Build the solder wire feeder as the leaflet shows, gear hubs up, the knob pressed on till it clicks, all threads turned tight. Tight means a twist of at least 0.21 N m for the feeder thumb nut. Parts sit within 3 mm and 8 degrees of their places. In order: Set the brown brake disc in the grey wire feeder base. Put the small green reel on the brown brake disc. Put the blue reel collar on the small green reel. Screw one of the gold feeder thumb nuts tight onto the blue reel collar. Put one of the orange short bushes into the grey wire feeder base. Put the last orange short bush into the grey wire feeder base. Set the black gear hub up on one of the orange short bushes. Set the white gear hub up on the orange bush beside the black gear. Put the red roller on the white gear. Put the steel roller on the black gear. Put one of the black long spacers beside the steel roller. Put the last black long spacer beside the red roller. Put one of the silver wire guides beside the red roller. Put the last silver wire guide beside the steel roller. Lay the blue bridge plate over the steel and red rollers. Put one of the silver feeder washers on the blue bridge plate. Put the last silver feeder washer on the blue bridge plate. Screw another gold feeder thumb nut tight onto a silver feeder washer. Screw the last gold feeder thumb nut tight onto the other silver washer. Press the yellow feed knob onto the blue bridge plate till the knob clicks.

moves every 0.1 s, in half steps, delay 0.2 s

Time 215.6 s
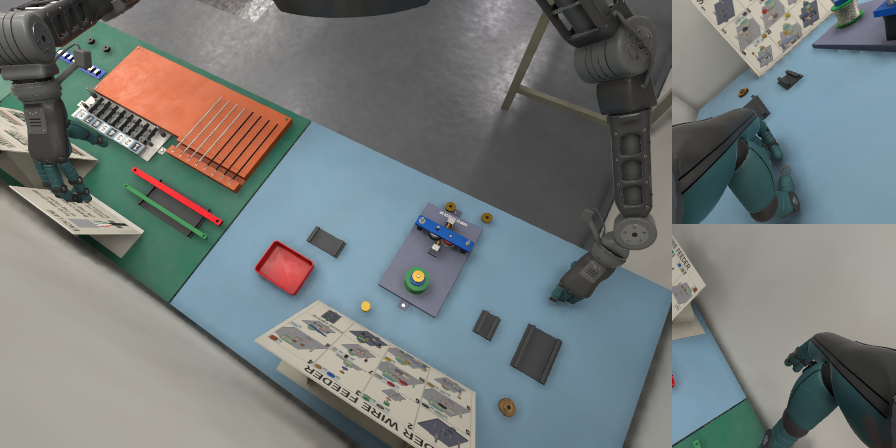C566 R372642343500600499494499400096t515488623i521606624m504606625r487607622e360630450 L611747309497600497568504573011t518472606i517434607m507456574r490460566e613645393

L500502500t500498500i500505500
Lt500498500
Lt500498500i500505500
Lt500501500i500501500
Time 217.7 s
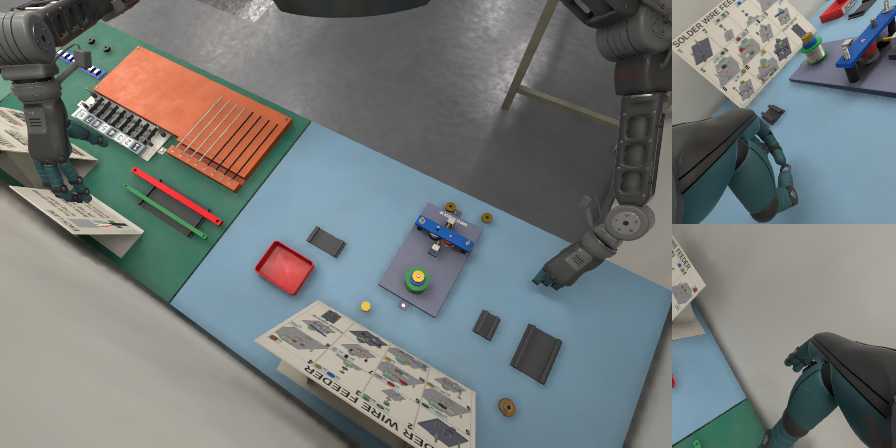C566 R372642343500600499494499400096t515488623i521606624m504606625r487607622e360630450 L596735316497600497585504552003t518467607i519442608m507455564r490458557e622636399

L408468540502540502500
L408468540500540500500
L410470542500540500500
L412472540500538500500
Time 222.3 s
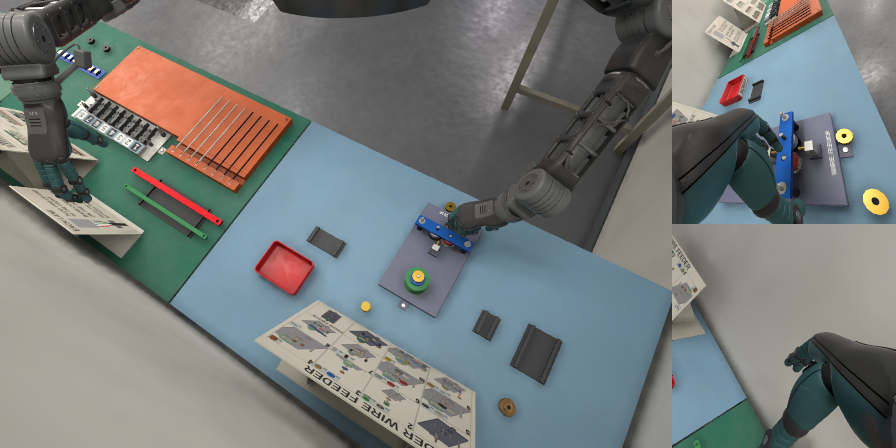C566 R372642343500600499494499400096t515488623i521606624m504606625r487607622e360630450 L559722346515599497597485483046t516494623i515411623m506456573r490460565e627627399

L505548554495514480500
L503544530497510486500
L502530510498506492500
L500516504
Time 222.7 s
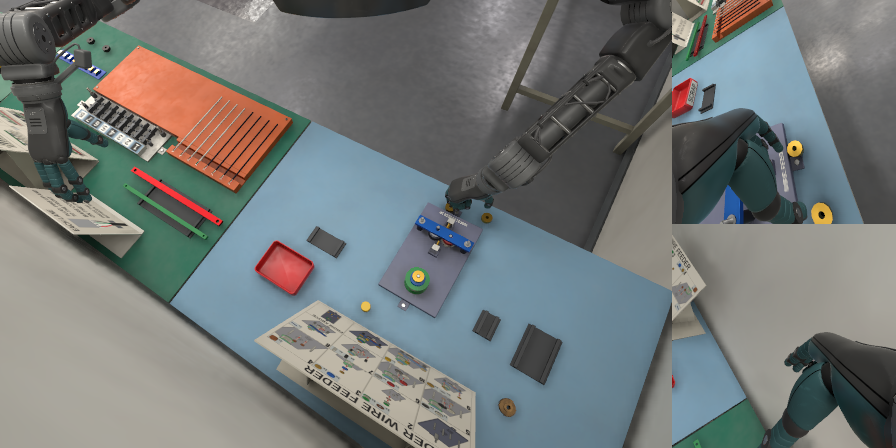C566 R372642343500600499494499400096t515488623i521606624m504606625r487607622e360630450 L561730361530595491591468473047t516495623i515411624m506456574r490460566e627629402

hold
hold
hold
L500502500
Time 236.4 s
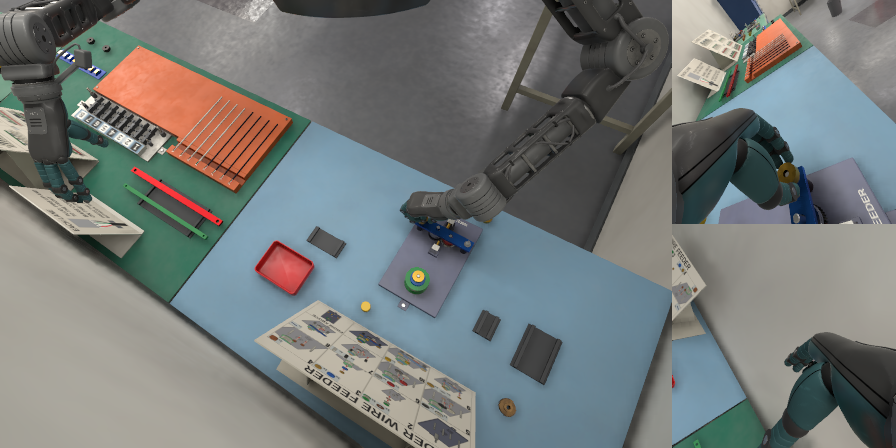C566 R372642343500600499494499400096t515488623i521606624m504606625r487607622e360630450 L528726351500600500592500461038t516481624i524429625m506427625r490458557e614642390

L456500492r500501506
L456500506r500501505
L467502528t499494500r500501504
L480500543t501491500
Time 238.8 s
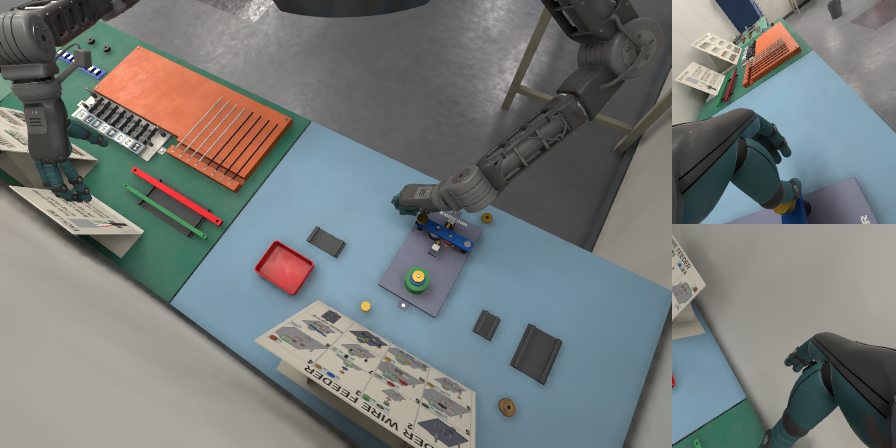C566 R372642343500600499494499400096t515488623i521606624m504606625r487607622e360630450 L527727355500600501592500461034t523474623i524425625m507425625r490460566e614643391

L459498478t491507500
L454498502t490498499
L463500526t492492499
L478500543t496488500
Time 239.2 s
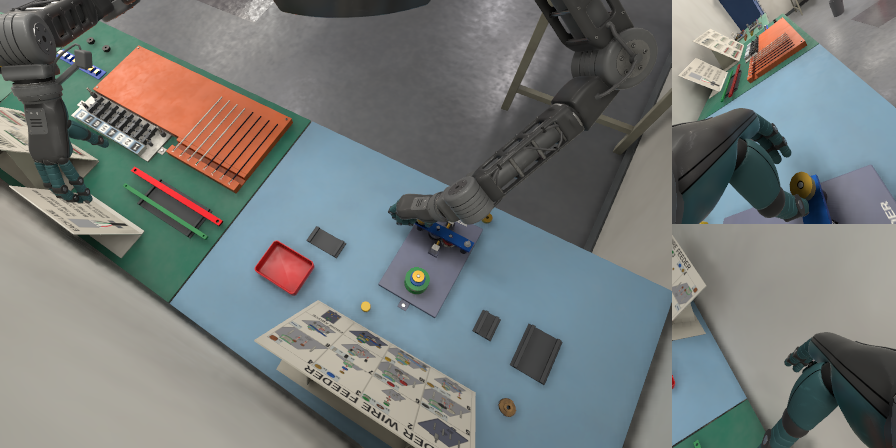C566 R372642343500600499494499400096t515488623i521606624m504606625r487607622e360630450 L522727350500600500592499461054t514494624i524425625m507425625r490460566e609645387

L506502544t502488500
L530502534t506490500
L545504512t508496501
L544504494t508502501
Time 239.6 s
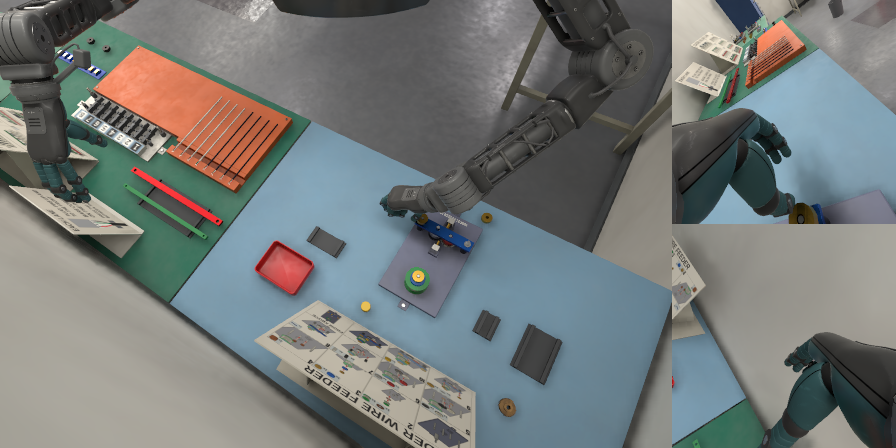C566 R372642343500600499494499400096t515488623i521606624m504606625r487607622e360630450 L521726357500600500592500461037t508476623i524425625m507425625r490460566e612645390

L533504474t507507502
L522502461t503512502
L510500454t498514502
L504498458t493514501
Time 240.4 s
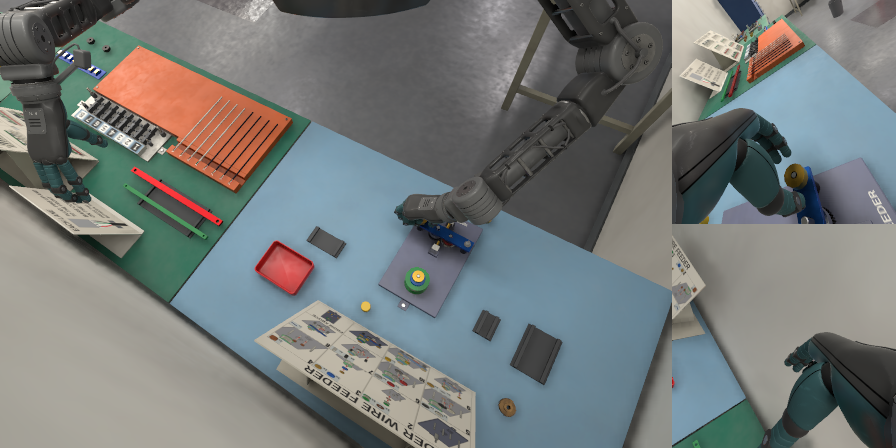C566 R372642343500600499494499400096t515488623i521606624m504606625r487607622e360630450 L529727350500600500592500461047t515487625i524425625m507425625r490460566e613643389

hold
hold
hold
L492502506
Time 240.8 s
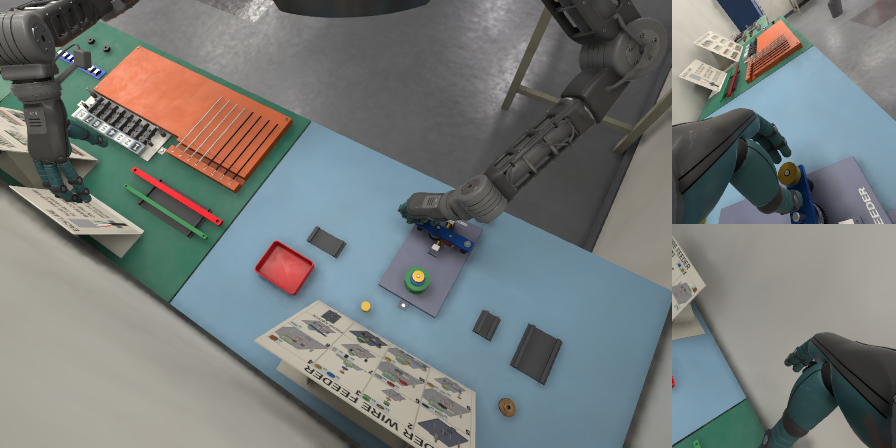C566 R372642343500600499494499400096t515488623i521606624m504606625r487607622e360630450 L530727351500600500592500461043t515482625i524425625m507425625r490460566e614642390

L482502507
L470502501
L463500488
L458500492
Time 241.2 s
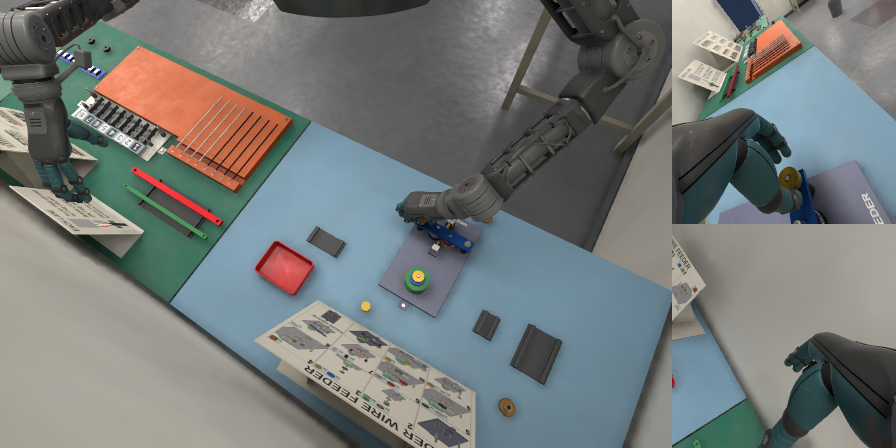C566 R372642343500600499494499400096t515488623i521606624m504606625r487607622e360630450 L527727351500600500592500461044t516484625i524425625m507425625r490460566e612643389

L456500508t499494499
L464502530t500491499
L480502543t502490499
L508502542t505492499
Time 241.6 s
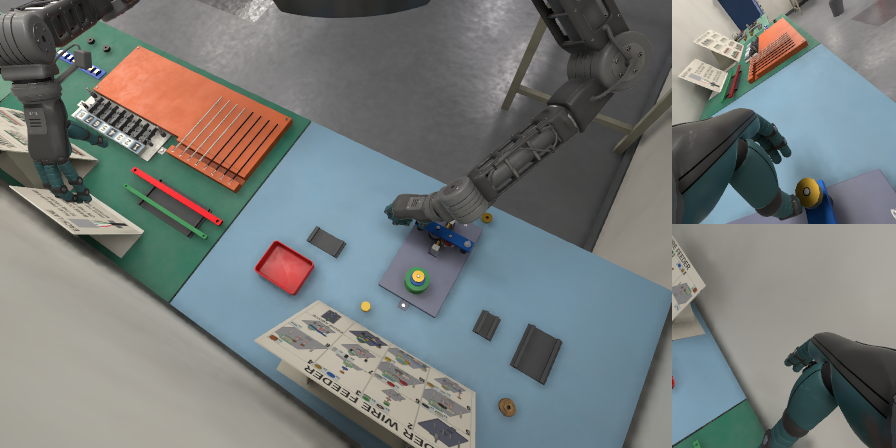C566 R372642343500600499494499400096t515488623i521606624m504606625r487607622e360630450 L520727351500600499592500461046t511485624i524425625m507425625r490460566e609646387

L533502530t505496500
L542500508t502502500
L539500490t500504501
L529502473t499507501
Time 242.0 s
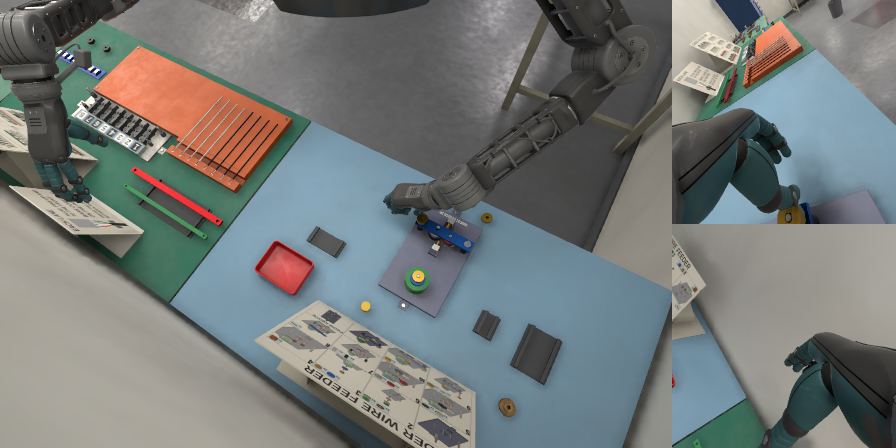C566 R372642343500600499494499400096t515488623i521606624m504606625r487607622e360630450 L524727358500600500592500461035t517475623i524425625m507425625r490460566e613644391

L516500459t497509502e495496482
L492500458t495509501
L472498463t492507501
L459498484t491501500
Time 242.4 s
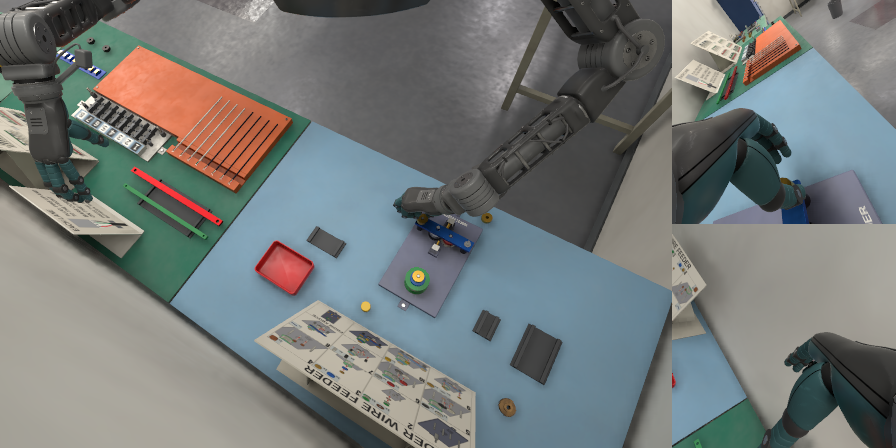C566 R372642343500600499494499400096t515488623i521606624m504606625r487607622e360630450 L527727352501600500592500462047t519487625i524425625m507425625r490460566e613643389

L456498504t493496499
L467500526t497493499
L478500541t501491499
L506502544t504492500
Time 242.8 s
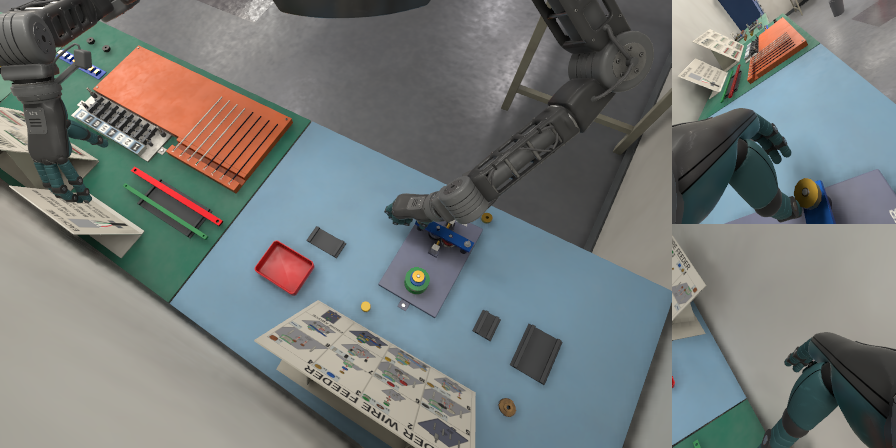C566 R372642343500600499494499400096t515488623i521606624m504606625r487607622e360630450 L520727351500600499592500461048t508488624i524425625m507425625r490460566e609646387

L530502534t507494500
L544502510t508498501
L542502492t507503501
L531502471t505507501
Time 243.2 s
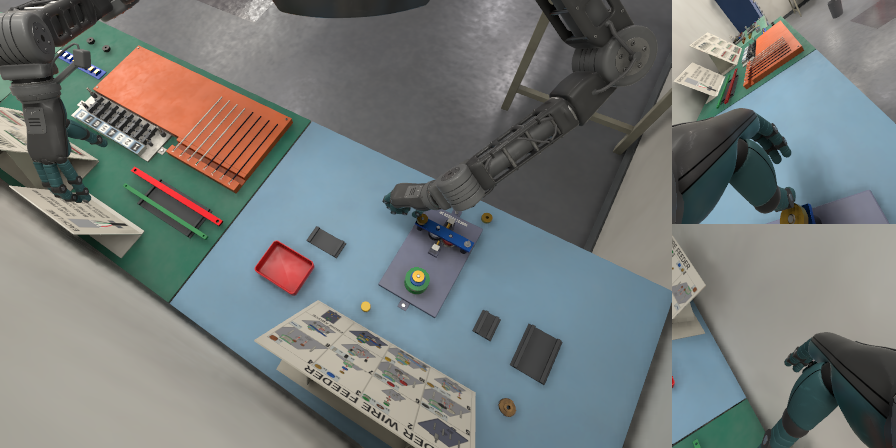C566 R372642343500600499494499400096t515488623i521606624m504606625r487607622e360630450 L523727358500600500592500461034t513474623i524425625m507425625r490460566e613644390

L522502461t502512502
L512502455t498516502
L510502454t493520503
L520502465t487524503
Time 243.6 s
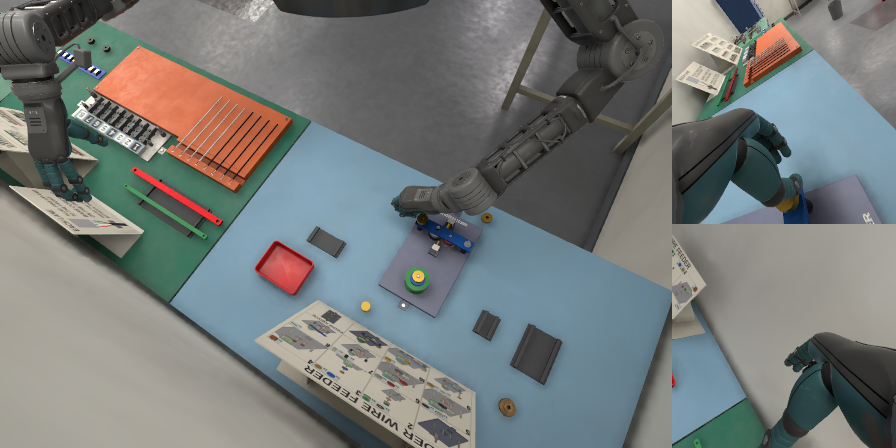C566 R372642343500600499494499400096t515488623i521606624m504606625r487607622e360630450 L526727354500600501592501461027t527467621i524425625m507425625r490460566e613643390

L531500475t483528504
L531500479t480531503
Lt479534502
Lt480537501
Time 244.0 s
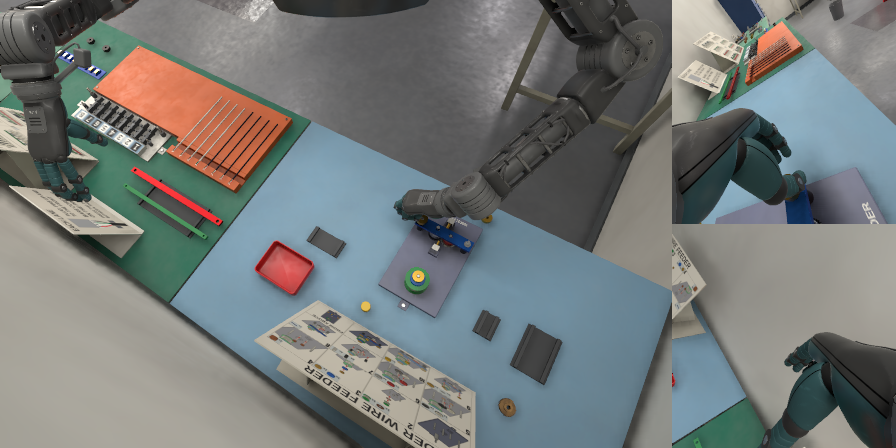C566 R371642344500600499494499400096t515488623i521606624m504606625r487607622e360630450 L528727353500600502592501462027t527467622i524425625m507425625r490460566e614642390

Lt478539500
Lt476540498
Lt474539496
L502490492t493504498
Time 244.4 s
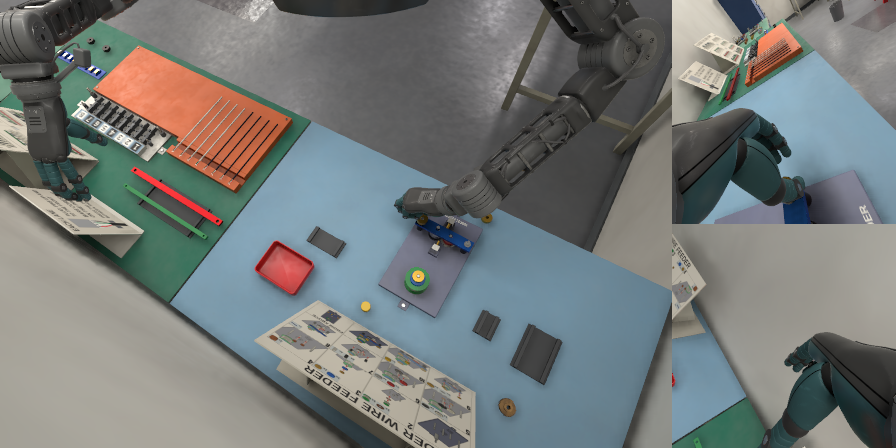C566 R372642343500600499494499400096t515488623i521606624m504606625r487607622e360630450 L530727352500600500593500462053t513493625i524425625m507425625r490460566e614642390

L502474490t493500499
L503468486t495497499
Lt495493499
L496508500t506489500
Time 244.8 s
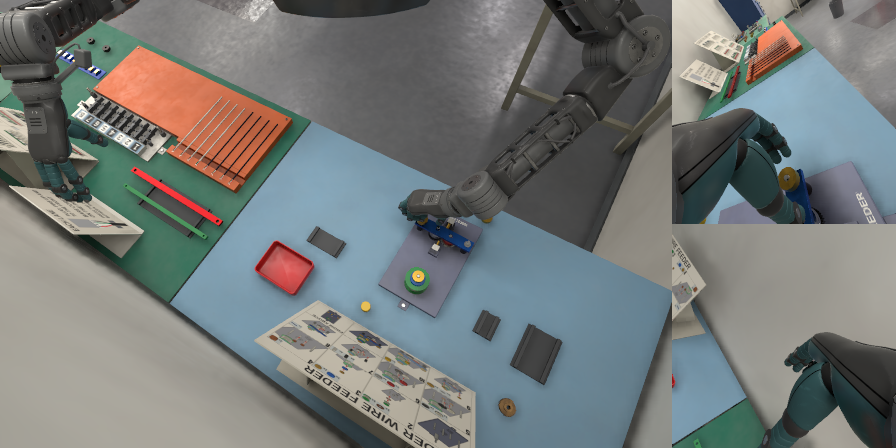C566 R372642343500600499494499400096t515488623i521606624m504606625r487607622e360630449 L531723350500600500592500462055t507494624i524425625m507425625r490460566e615641390

L498528500t508489501
L500526498
L500514500
hold
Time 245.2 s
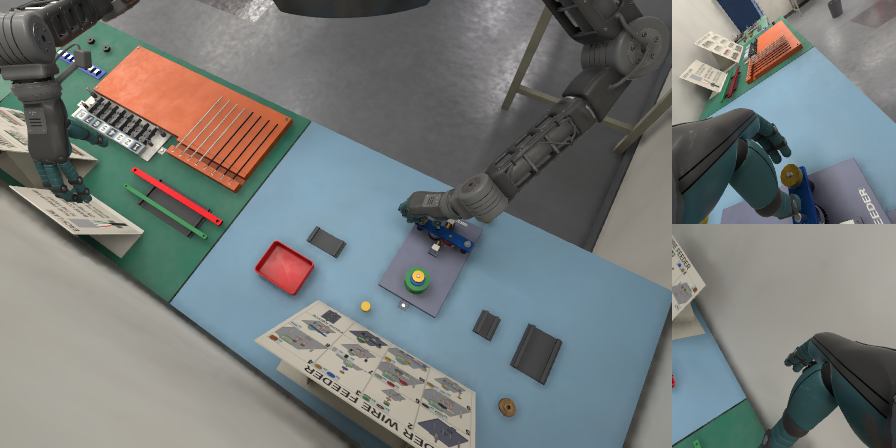C566 R372642343500600499494499400096t515488623i521606624m504606625r487607622e360630449 L530727350500600500592500461043t514483624i524425625m507425625r490460566e614642390

hold
L500500502t500498500i500502500m500502500
Lt500496500i500504500m500504500
Lt500496500i500504500m500504500
Lt500495500i500504500m500504500
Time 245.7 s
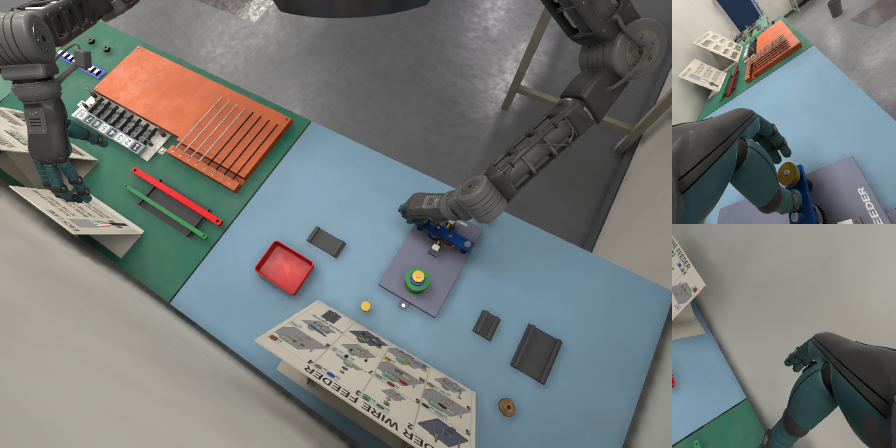C566 R372642343500600499494499400096t515488623i521606624m504606625r487607622e360630449 L530727351500600500592500461039t515480624i524427625m507427625r490460566e614642390

Lt500496500i500504500m500504500
Lt500495500i500504500m500504500
Lt500495500i500504500m500504500
Lt500495500i500504500m500504500
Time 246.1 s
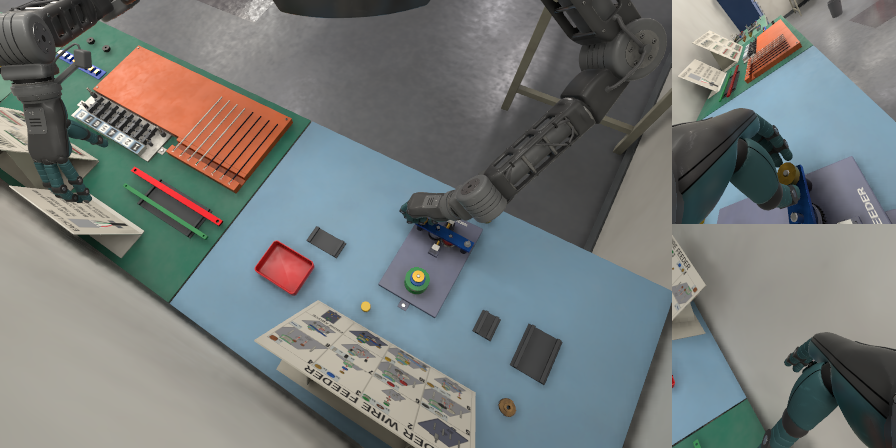C566 R372642343500600499494499400096t515488623i521606624m504606625r487607622e360630450 L530727351500600500592500461028t515475625i524432625m507432625r490460566e614642390

Lt501500500i500504501m500504501
Li500504500m500504500
Lt500497500i500501500m500501500
Lt501484496i499506498m499505498r500500499
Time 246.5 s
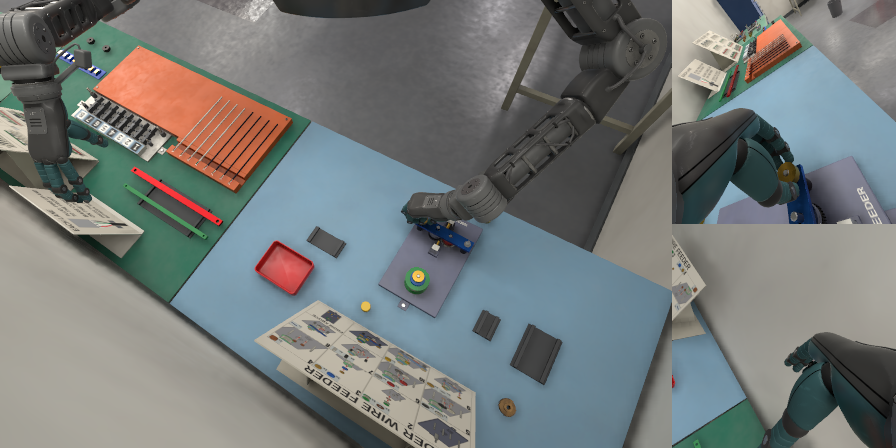C566 R372642343500600499494499400096t515488623i521606624m504606625r487607622e360630450 L530727351500600500592500461023t515474625i524436626m507436626r490460566e614642390

Lt502474492i498509497m499508496r500500497
Lt503472490i498512496m499511495
Lt503473490i498514495m500512495r500500497
L498500500500516500500t503473490m500512495r500500497
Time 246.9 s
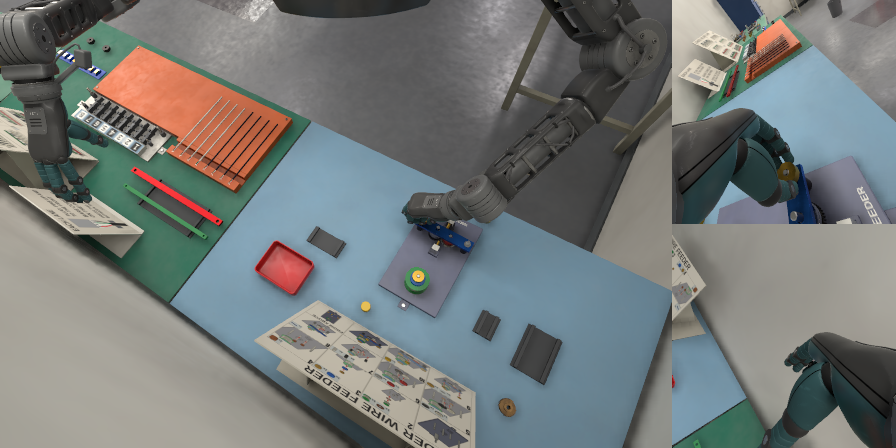C566 R372642343500600499494499400096t515488623i521606624m504606625r487607622e360630449 L530727351500600500592500461019t514471624i524436625m506437625r490460563e614642390

L498500500500540500500t504472489i498515495
L498500500500556498500t503471489r500500497
L500500500500560498500t502469487i497516494m500513494e466504456
L500500502502560498500t500466485i497518493m500514494r500499497
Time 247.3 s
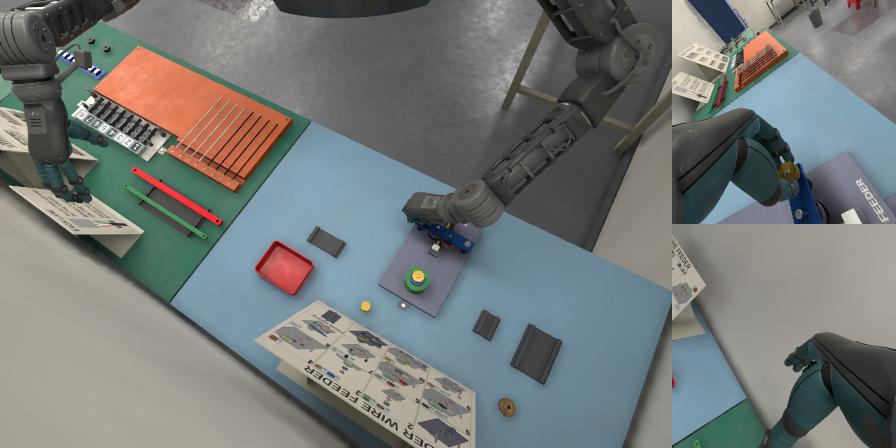C566 R372642343500600499494499400096t515488623i521606624m504606625r487607622e360630449 L530727350500600499581500442018t518470624i524437625m506439624r490460560e610644386

L502500502502560498500t497466485m500513494
L502500504502560498500i497519493m500512494
L504498504500560498500t492467485r500499499
L502500502500494500500t489467485m500510495
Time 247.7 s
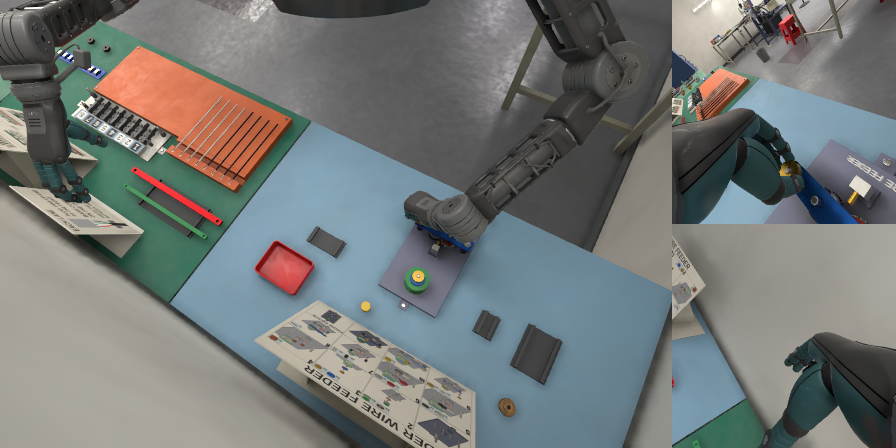C566 R372642343500600499494499400096t515488623i521606624m504606625r487607622e360630450 L530727350500600500551500414015t525469624i525436625m506441624r490459557e603645378

hold
Lt487467485r499499499
hold
hold
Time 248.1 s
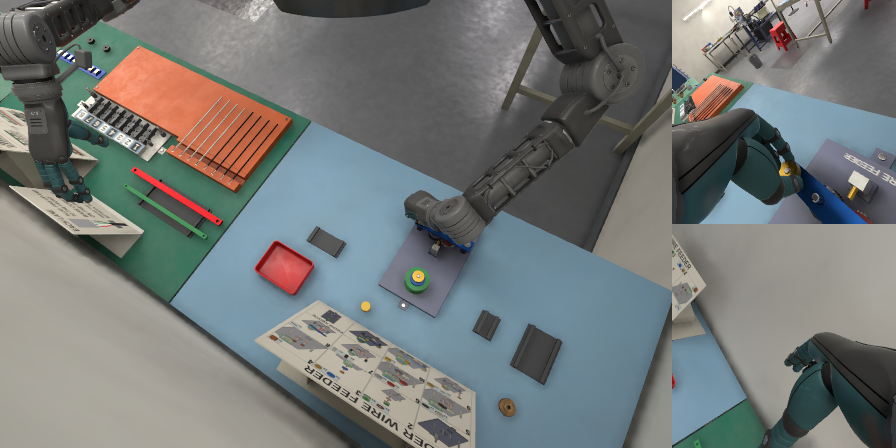C566 R372642343500600499494499400096t515488623i521606624m504606625r487607622e360630450 L530727350500600500554500416016t522469624i525436626m505440624r490457556e603645379

Lt493473489i497515494m500509495
L500498502t496490497i499506498m500504498
Lt500501500i500499500m500499500
Lt500503500i500497500m500497500
L500498500500500500500t499504500i500495500m500495500
L502496500t495509500i500491500m501488501r501502504
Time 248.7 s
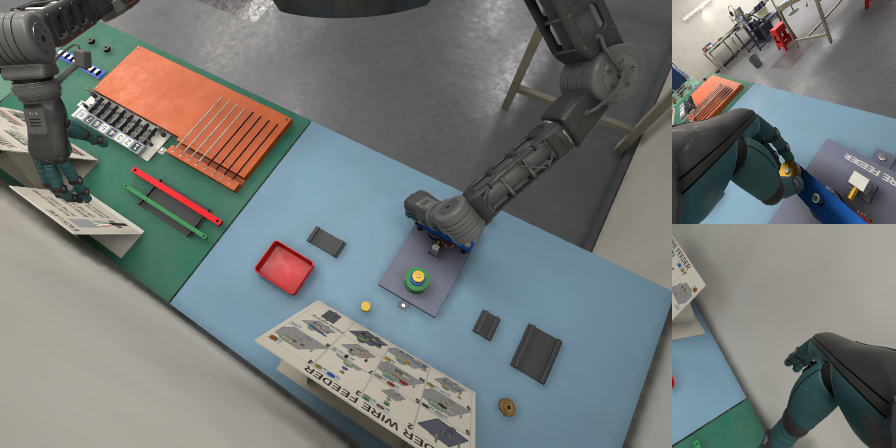C566 R372642343500600499494499400096t515488623i521606624m504606625r487607622e360630450 L530727350500600500554500416019t523471624i525435626m505440624r489457556e604645379

L504476500500496500500t493509500i500494500m502488501r501501505
L512456501500490500500t494505500m501493501r500501505
L542456504500476500500i499500500r500501506
L572472511500466500500t498499500m500501500
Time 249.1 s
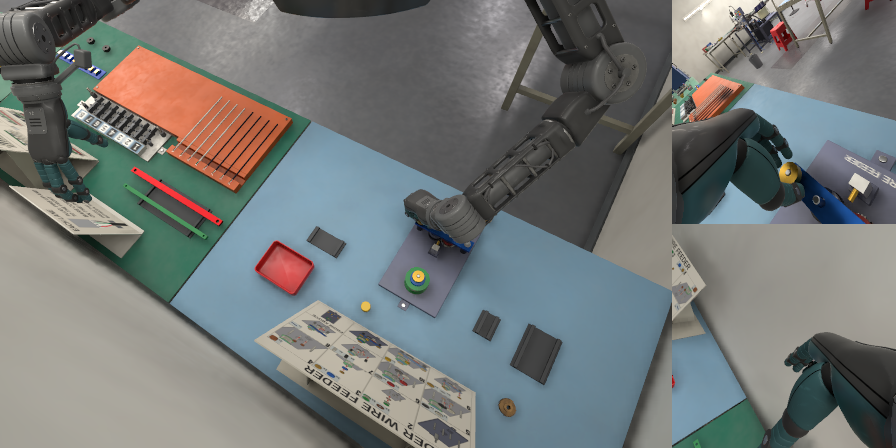C566 R372642343500600499494499400096t515488623i521606624m504606625r487607622e360630450 L530724351500600500555500417038t518480624i524427625m506427625r490458560e606643380

L591496516500462500500r500501504
L593510515500460500500
L592522512500460500500e555452555
L591526514500460502500
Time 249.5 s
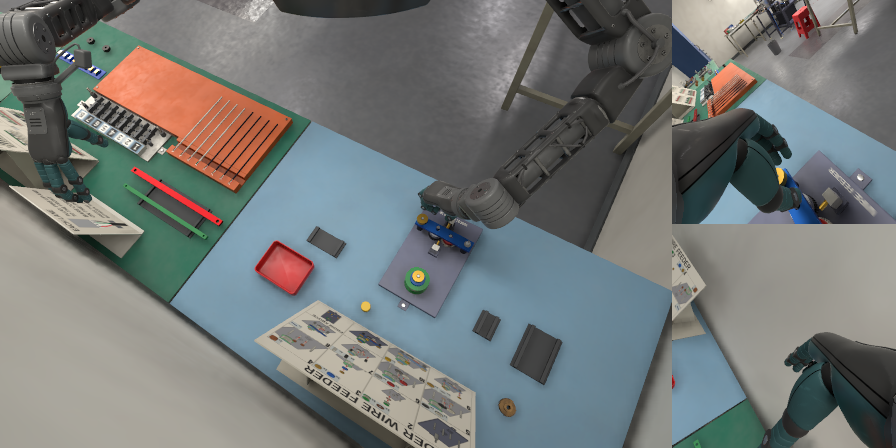C566 R372642343500600499494499400096t515488623i521606624m504606625r487607622e360630450 L544720352500600499573499431038t515480624i524427625m506427625r490460565e620635391

L591532514500462502500
L588538512500462500500
L576544510500464500500
L562548509500466500500
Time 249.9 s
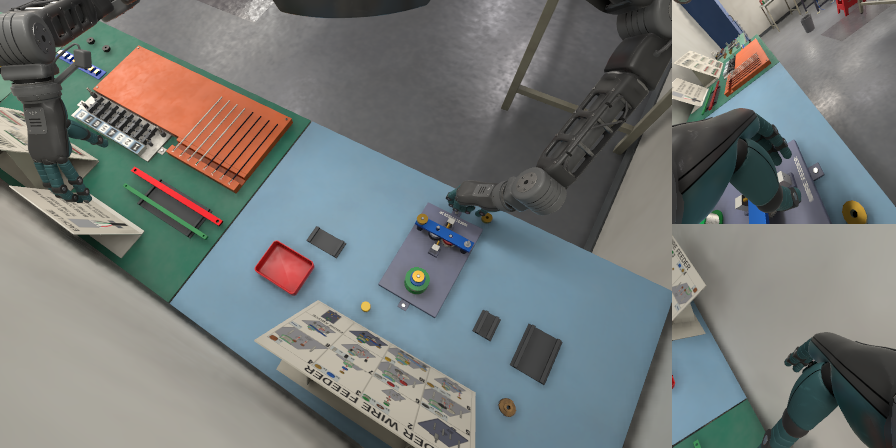C566 R372642343500600499494499400096t515488623i521606624m504606625r487607622e360630450 L563725355500600500589500454037t515479624i524427625m506427625r490460566e628627401

L542546506500474500500
L522538503500480500500
L506522500
hold
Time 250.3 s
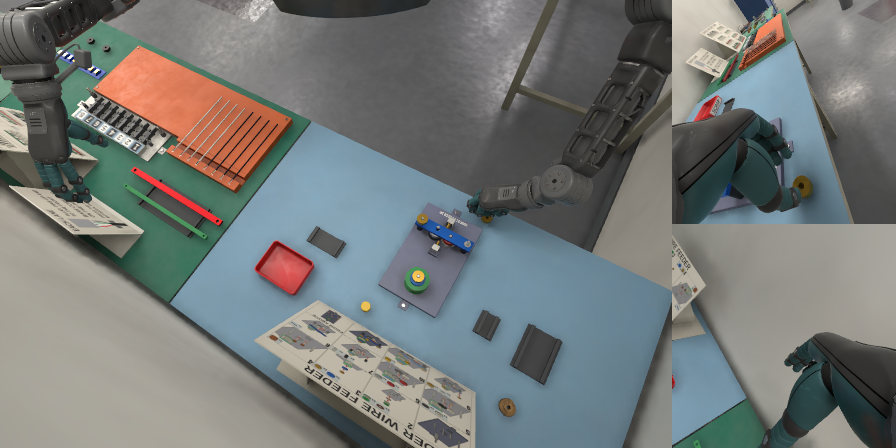C566 R372642343500600499494499400096t515488623i521606624m504606625r487607622e360630450 L574734357500600500597500474037t515479624i524427625m506427625r490460566e629627404

hold
L500500500
hold
L500502500
L500506496
L500510494
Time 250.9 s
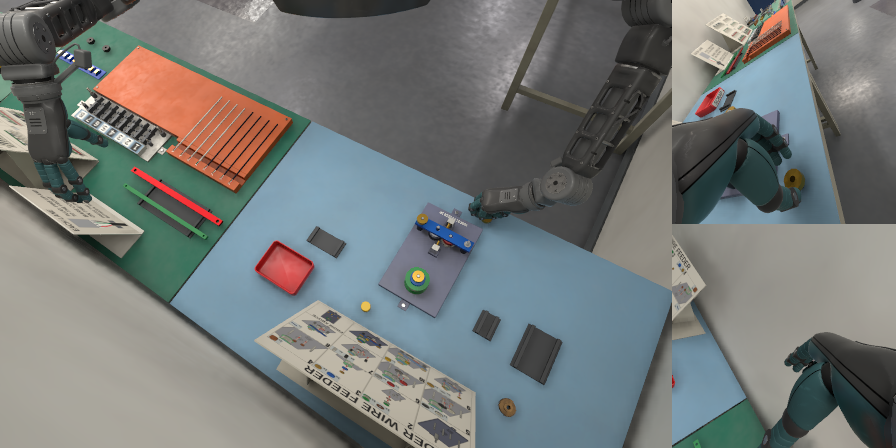C566 R372642343500600499494499400096t515488623i521606624m504606625r487607622e360630450 L574736357500600500597500477037t515479624i524427625m506427625r490460566e629627404

L500510496
L500510498
L500512500
L498514500
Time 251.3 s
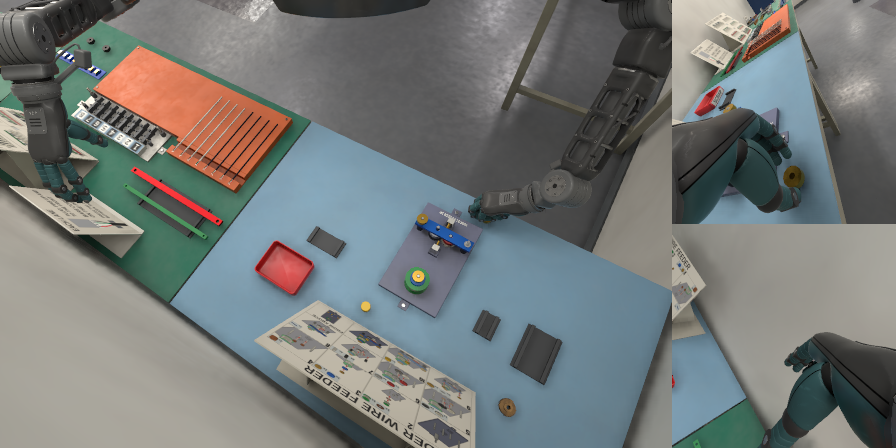C566 R372642343500600499494499400096t515488623i521606624m504606625r487607622e360630450 L575738356500600500597500477037t515479624i524427625m506427625r490460566e628629404

L500512500
L500512500
L500510500
hold
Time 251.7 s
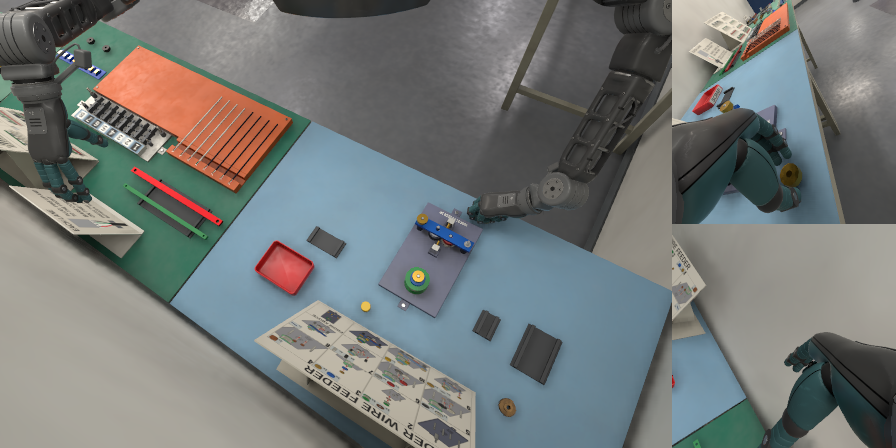C566 R372642343500600499494499400096t515488623i521606624m504606625r487607622e360630450 L574741356500600500597500477037t515479624i524427625m506427625r490460566e627631403

hold
hold
Lt500495500i500505500m500505500
hold
Lt500495500i500505500m500505500
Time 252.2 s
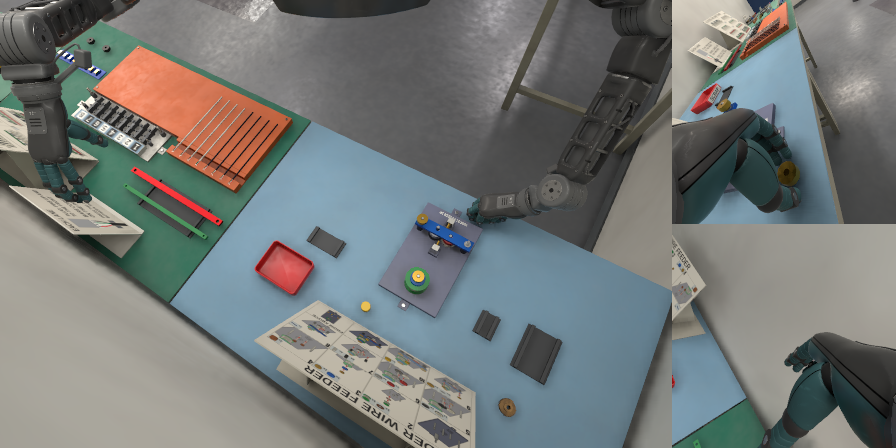C566 R372642343500600499494499400096t515488623i521606624m504606625r487607622e360630450 L574742356500600500597500477037t515479624i524427625m506427625r490460566e626631403

Lt500496500i500505500m500505500
Lt500496500i500505500m500505500
Lt500496500i500506500m500505500
Lt500501500i500501500m500505500
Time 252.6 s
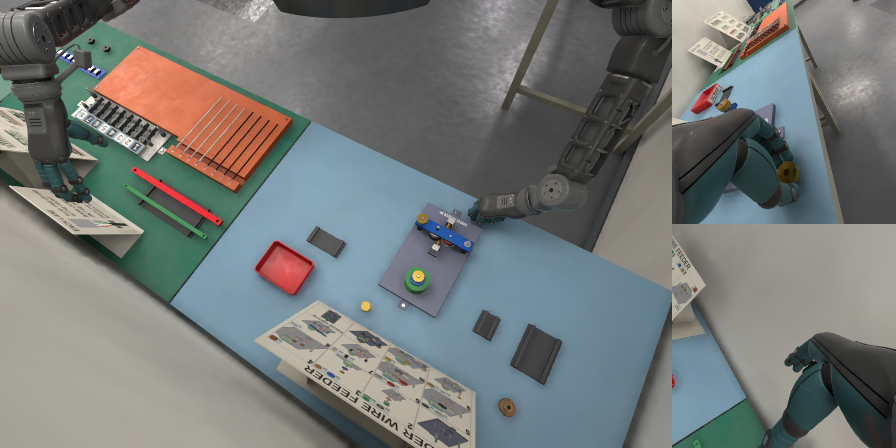C566 R372642343500600499494499400096t515488623i521606624m504606625r487607622e360630450 L574742356500600500597500477024t515473624i524434626m506435625r490460566e626631403

Lt500498499i500502499m500501499
Lt501490497i499505498m500503498r500500499
Lt501483496i499508498m500505498r500500497
L498490500500498500500t501487497i499506498m500505498
